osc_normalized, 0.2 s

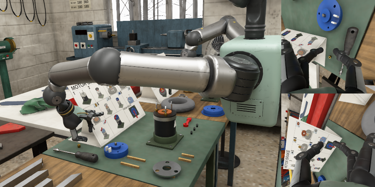R 554 -258 203, 78 -3 -62, -55 -52 -66, 25, tips 0 -22 145, 23 101 131, 0 20 147, -23 100 132. L 628 240 96, -6 -53 -84, -1 84 -53, 26, tips 0 23 145, 23 -100 131, 0 -21 146, -23 -102 129. Base. Camera -50 987 543, 47 -84 -28, -88 -48 -5

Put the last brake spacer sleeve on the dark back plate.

[0.001, -0.002, -0.001, 0.000, 0.000, 0.000, 0.61, 0.000, 0.000, 0.000, 0.000, 0.000, 0.000, 0.000, 0.000, 0.000, 0.000, 0.000, 0.000, 0.068, -0.020, -0.029, 0.052, -0.221, -0.320, 0.59, 0.000, 0.000, 0.000, 0.000, 0.000, 0.000, 0.000, 0.000, 0.000, 0.000, 0.000, 0.000, 0.000, 0.000, 0.000]
